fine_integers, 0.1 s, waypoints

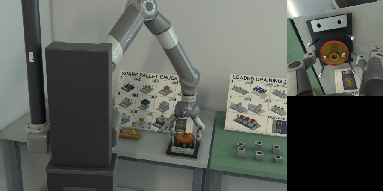R 376 -390 808, 1 1 -100, 39 92 1, 102, tips 0 -64 176, 30 114 166, 0 61 178, -30 115 165. Base. Camera -1226 -231 1575, 94 2 -34, 4 -100 3
37640,-39021,80811,6318,30736,174,10182,0,-6391,17569,3034,11428,16579,0,6121,17818,-3034,11455,16454,0,0,0

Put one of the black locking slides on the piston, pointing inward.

37599,-38985,80807,6320,30737,160,10358,0,-6479,17570,3034,11929,16154,0,6179,17814,-3034,11986,16085,-29,0,-7
